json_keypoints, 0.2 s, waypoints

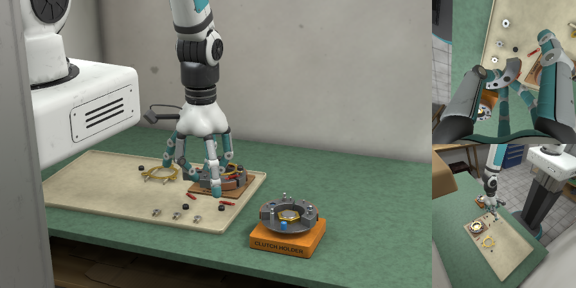R 528 36 97, -1 0 -100, 91 -41 -1, 21, tips 0 -18 146, 89 -29 145, 11 15 146, -10 15 146, -89 -29 145. Base. Camera -559 -677 667, 79 49 -37, 52 -85 -2
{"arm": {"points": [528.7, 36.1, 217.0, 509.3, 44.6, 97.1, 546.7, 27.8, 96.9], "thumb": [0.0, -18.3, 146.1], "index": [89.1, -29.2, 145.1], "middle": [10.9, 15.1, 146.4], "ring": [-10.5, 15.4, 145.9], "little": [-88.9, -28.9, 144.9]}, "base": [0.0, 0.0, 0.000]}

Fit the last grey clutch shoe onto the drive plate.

{"arm": {"points": [523.1, 14.6, 221.1, 512.5, 23.7, 101.1, 532.2, 5.9, 101.0], "thumb": [0.0, -0.2, 134.8], "index": [89.9, -29.1, 145.1], "middle": [3.5, -0.5, 137.4], "ring": [-4.4, 1.4, 137.9], "little": [-89.7, -29.0, 144.8]}}
